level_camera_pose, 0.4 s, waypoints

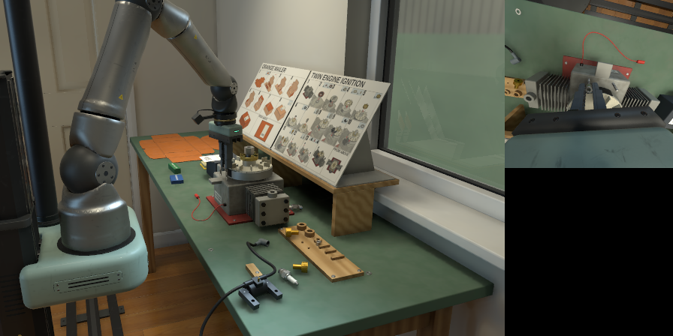R -79 379 1305, 1 100 0, -60 0 80, 13. Base. Camera 539, 0 29 96, 100 0 0
R480595576501600500440500580013 B500500500

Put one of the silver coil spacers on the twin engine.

R480597576501600500440500580000
